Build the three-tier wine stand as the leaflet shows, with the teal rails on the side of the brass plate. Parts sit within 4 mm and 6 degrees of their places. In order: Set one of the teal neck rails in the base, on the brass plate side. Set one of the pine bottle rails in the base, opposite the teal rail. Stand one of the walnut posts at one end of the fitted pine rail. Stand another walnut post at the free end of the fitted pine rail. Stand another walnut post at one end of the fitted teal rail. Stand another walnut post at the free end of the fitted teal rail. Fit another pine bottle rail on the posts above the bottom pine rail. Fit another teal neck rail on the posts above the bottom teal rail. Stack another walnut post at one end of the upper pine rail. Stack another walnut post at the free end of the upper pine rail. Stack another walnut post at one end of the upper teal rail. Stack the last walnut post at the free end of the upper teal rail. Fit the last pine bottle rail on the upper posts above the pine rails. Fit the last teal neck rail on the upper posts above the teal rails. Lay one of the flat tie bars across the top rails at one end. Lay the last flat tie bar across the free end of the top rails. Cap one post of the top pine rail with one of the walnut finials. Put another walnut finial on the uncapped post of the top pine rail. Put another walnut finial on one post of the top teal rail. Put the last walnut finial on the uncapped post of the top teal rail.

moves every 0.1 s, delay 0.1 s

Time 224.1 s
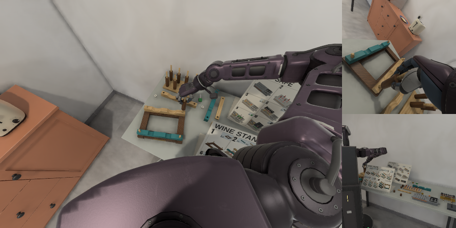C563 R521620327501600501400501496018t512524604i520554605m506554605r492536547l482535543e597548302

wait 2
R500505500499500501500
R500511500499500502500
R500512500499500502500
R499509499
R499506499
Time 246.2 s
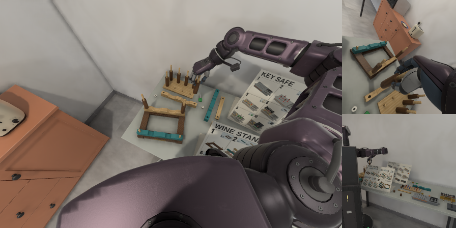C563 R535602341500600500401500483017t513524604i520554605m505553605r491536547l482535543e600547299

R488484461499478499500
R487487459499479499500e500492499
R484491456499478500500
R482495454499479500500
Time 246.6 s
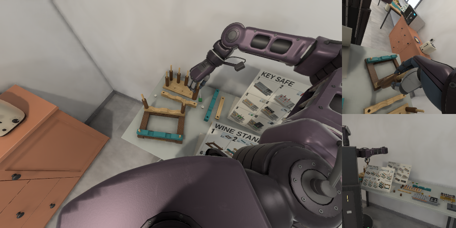C563 R531596326501600501410501456016t513524604i520554605m505553605r491536547l482535543e601545298

R481501454499478500500
R481506455500479500500
R482511459500479500500t500517495
R483515463499479500500
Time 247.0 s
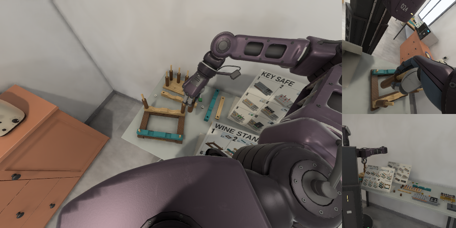C563 R525596309501600501426501432017t513524604i520554605m505553605r491536547l482535543e599545300

R485519469499478500500
R487522472499478500500
R488524476500479500500e479508519
R489525479500479500500e477509518
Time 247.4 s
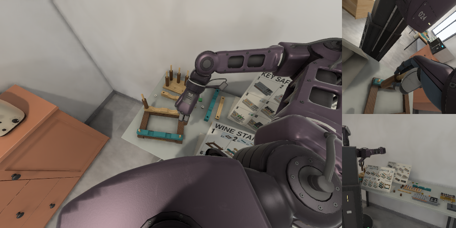C563 R520604298501600501449501414017t512524604i520554605m505553605r491536547l482535543e593547306

R490525482500480500500e478509517
R492524485500482500500
R495521489500487500500
R497520493500491500500
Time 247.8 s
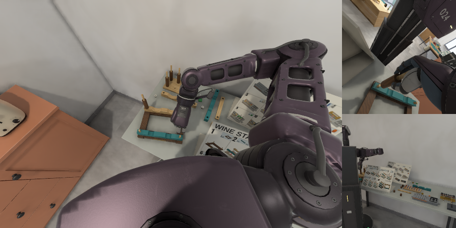C563 R517614291501600501472501404017t512524604i520554605m505553605r491536547l482535543e584552313

R498516496
R499510499
R499505499
hold
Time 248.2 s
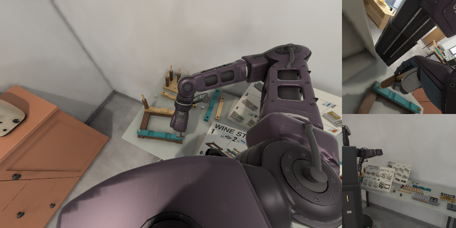C563 R516620290500600501478501403017t512524604i520554605m505553605r491536547l482535543e581556315

hold
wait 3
R499506499
R499512499500500501500
R499513499
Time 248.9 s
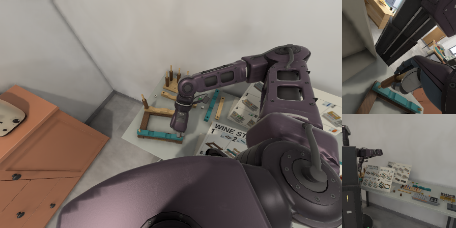C563 R516621290500600501477501403017t512524604i520554605m505553605r491536547l482535543e580556315

R499509500t502518494
R499506499
R499505499
R499505499
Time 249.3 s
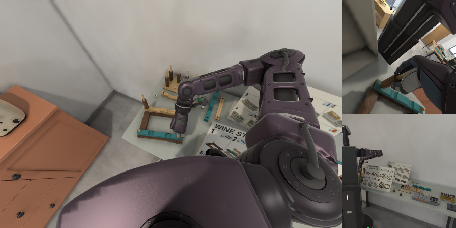C563 R516625290499600500477500403017t512524604i520554605m505553605r491536547l482535543e580559314

R499505499
R499504499
R499503499
hold
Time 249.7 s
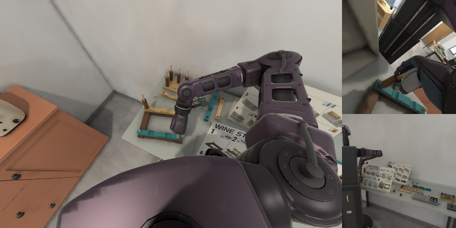C563 R516627290500600500477500403017t512524604i520554605m505553605r491536547l482535543e580560314

hold
hold
R499505500
R500510499
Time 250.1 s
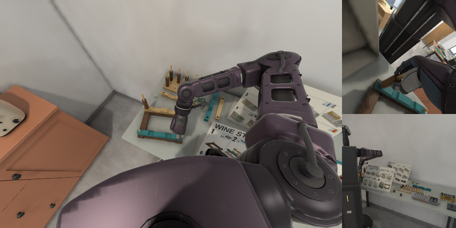C563 R516627290500600501477500403017t512524604i520554605m505553605r491536547l482535543e580560314

R500510499
R499505499t502514496i499493498m500494498
R499502500t501505499i500498499m500498499
Rt500499500i500501500m500501500
